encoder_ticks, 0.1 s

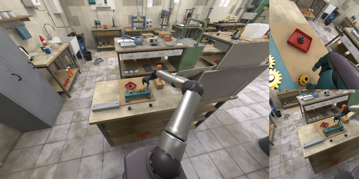R joints 43 64 52 64 -25 40 -38, 715 -113 74, 0 0 -100, 86 50 0, 19, tips 15 23 124, 15 71 126, 7 43 74, -10 41 66, -22 39 60. Torso joints 678. Base. Camera 24 137 708, 71 -14 -69, -19 -98 0
2537,2772,2640,2781,1766,2502,1611,19,15,23,124,15,71,126,7,43,74,-10,41,66,-22,39,60,678,0,0,2048

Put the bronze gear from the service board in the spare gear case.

2537,2781,2635,2791,1763,2485,1610,20,15,23,124,15,71,126,7,43,74,-10,41,66,-21,39,60,678,0,0,2048
